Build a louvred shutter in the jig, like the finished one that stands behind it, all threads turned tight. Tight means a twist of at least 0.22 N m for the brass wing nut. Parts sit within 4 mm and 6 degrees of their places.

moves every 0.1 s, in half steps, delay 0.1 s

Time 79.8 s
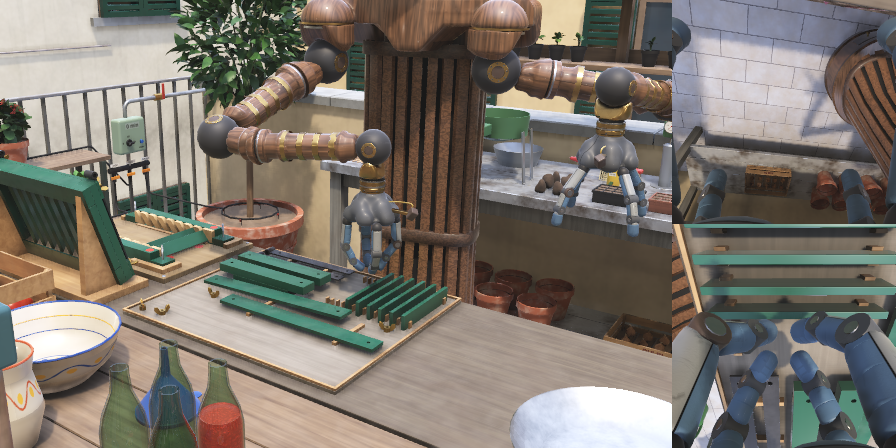C518 R521658663500600500401500483025t500478679i522500679m500523679r477500679e427591707 L648620645500600500405500469196t500610679i610500679m500390679r390500679e713568724

R509510495
R517524490e518506487
R511532494e513510494
R502532500e505516503
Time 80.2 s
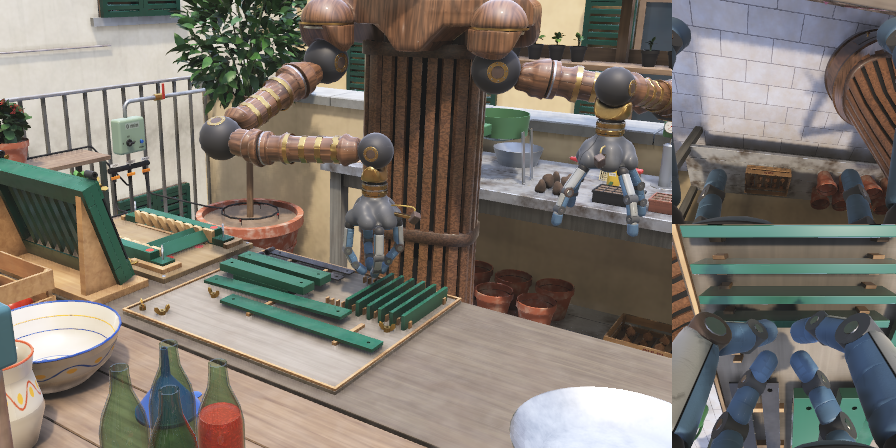C518 R523661662500600500401500483025t500478679i522500679m500523679r477500679e429592706 L648620645500600500405500469196t500610679i610500679m500390679r390500679e713568724

R499530504500500498500e503516506
R499524504
R498518502
R498512502
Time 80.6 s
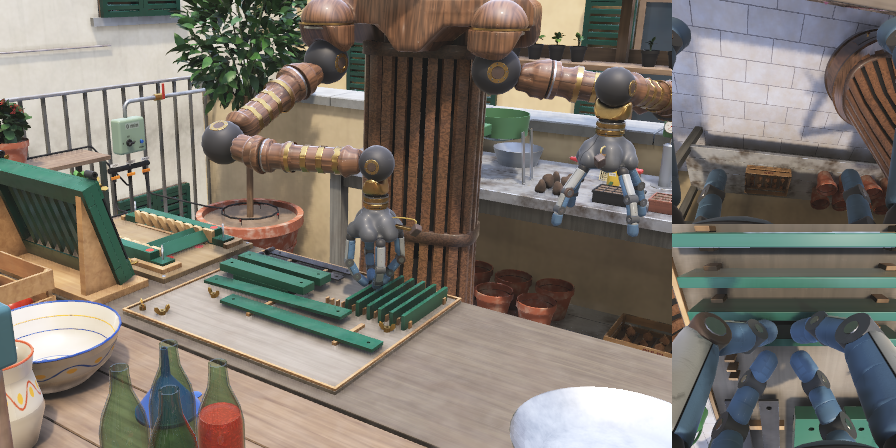C518 R524668661500600500401500483025t500478679i522500679m500523679r477500679e430595707 L648620645500600500405500469196t500610679i610500679m500390679r390500679e713568724

hold
R500502502i503499501
Rt500499500
Ri504499502
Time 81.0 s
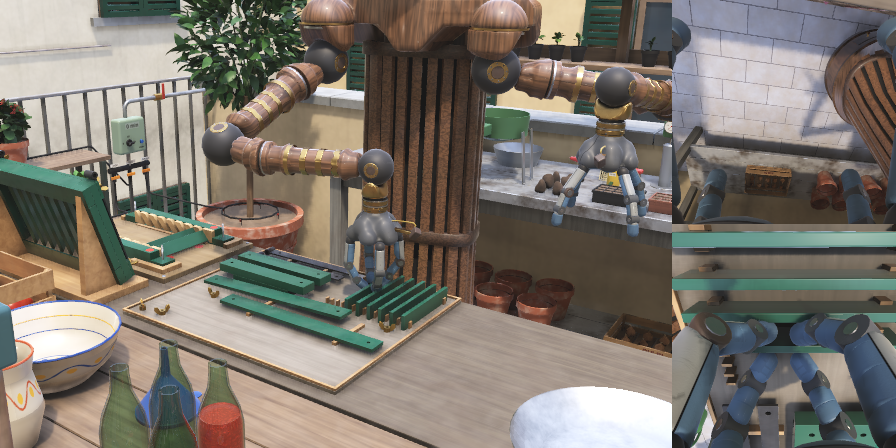C518 R523669661500600500401500483025t500478679i521501678m500523679r477500679e430596707 L648620645500600500405500469196t500610679i610500679m500390679r390500679e713568724

hold
Rt500503500i501499502m500497500r504500500
Rt500505500i498499502m500495500r506500500
Rt500505500i497499501m500495500
Rt500505500i496499501m500494500r506500500
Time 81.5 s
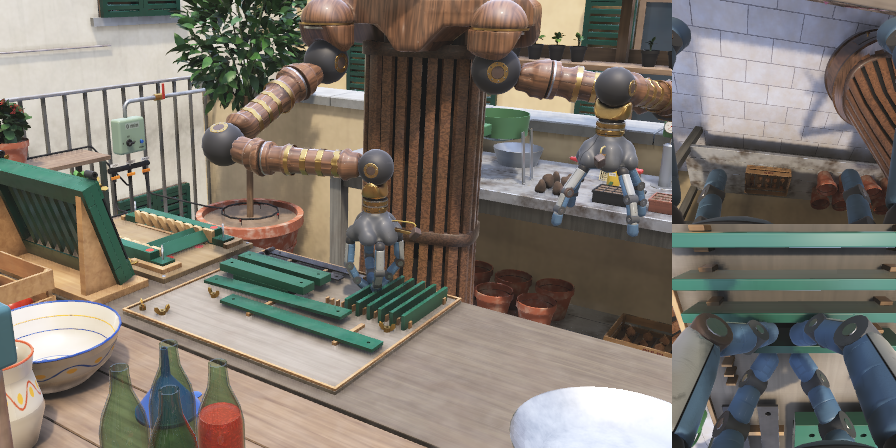C518 R523669661500600500401500483021t500480679i520501679m500521679r479500680e430596707 L648620645500600500405500469196t500610679i610500679m500390679r390500679e713568724

Rt500501500i499499500m500498500r502500499
Rt500504498i494499497m501494497r507499496
Rt500507495i489500493m501489493r512499493
Rt500506496i491501494m501490494r510498494
